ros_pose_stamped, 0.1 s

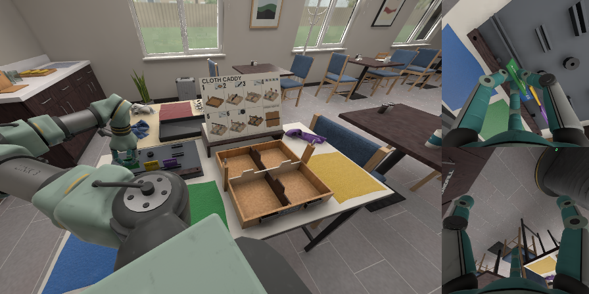R 334 -406 241, 0 0 -100, 0 100 0, 142, tips 0 -82 147, 71 41 147, -71 41 147. L -29 647 99, -20 6 -98, 27 96 0, 0, tips 0 11 147, 5 -4 146, -5 -5 146. Base. Head 58 40. Camera 66 73 547, 41 65 -64, 85 -53 0
right_pose: {position: {x: 0.3343, y: -0.4060, z: 0.2413}, orientation: {x: 0.000, y: -1.000, z: -0.001, w: 0.001}}
right_gripper: {position: 0.1421}
right_thumb: {thumb_x: 0.0000, thumb_y: -0.0818, thumb_z: 0.1467}
right_index: {index_x: 0.0707, index_y: 0.0408, index_z: 0.1467}
right_middle: {middle_x: -0.0707, middle_y: 0.0408, middle_z: 0.1467}
left_pose: {position: {x: -0.0290, y: 0.6469, z: 0.0986}, orientation: {x: -0.133, y: -0.985, z: -0.015, w: 0.105}}
left_gripper: {position: 0.0003}
left_thumb: {thumb_x: 0.0000, thumb_y: 0.0106, thumb_z: 0.1466}
left_index: {index_x: 0.0054, index_y: -0.0045, index_z: 0.1455}
left_middle: {middle_x: -0.0052, middle_y: -0.0045, middle_z: 0.1459}
base: {forward: 0.0000, left: 0.0000, turn_left: 0.000}
head: {pan: 1.012, tilt: 0.699}

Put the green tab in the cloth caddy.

right_pose: {position: {x: 0.3344, y: -0.4061, z: 0.2413}, orientation: {x: 0.000, y: -1.000, z: -0.001, w: 0.001}}
left_pose: {position: {x: -0.0231, y: 0.6441, z: 0.1225}, orientation: {x: -0.134, y: -0.985, z: -0.014, w: 0.105}}
left_gripper: {position: 0.0194}
left_thumb: {thumb_x: 0.0000, thumb_y: -0.0114, thumb_z: 0.1332}
left_index: {index_x: -0.0182, index_y: 0.0105, index_z: 0.1266}
left_middle: {middle_x: 0.0178, middle_y: 0.0105, middle_z: 0.1260}
base: {forward: 0.0000, left: -0.0002, turn_left: 0.000}
